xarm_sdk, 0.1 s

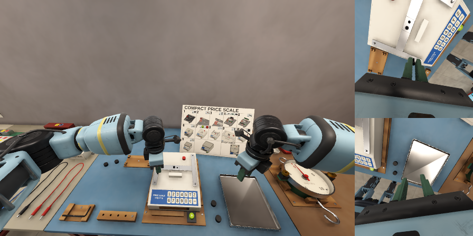R 379 -237 185, 0 0 -100, 51 -86 0, 33. L 419 92 149, -1 0 -100, -98 -19 1, 9. Base. Camera 116 3 602, 84 3 -55, 3 -100 0
right.set_servo_cartesian([378.7, -236.8, 184.5, 179.9, -0.3, 30.5])
right.set_gripper_position(257)
left.set_servo_cartesian([419.0, 92.0, 149.4, 179.5, 0.3, -78.9])
left.set_gripper_position(68)
base.move(0.0, 0.0, 0.0)

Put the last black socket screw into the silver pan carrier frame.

right.set_servo_cartesian([378.7, -236.9, 184.9, 179.9, -0.3, 30.5])
right.set_gripper_position(253)
left.set_servo_cartesian([446.8, 47.6, 157.0, 179.4, 0.3, -64.9])
left.set_gripper_position(4)
base.move(-0.1, 0.0, 0.0)
